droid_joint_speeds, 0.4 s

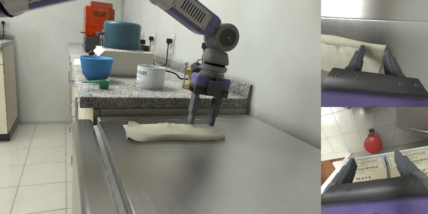R joints -36 39 -2 79 -16 74 40, 451 53 1071, 0 0 -100, 0 100 0, 94. L joints 81 42 -7 55 3 68 -94, 83 733 873, -1 -9 -100, 15 99 -9, 48. Torso joints 204. Camera 673 379 1082, -90 35 -26, 34 94 10

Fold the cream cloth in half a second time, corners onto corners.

[0.00, 0.00, 0.00, 0.00, 0.00, 0.00, 0.00, 0.00, 0.00, 0.02, 0.00, -0.02, 0.00, 0.00, 0.00, 0.49, 0.000]
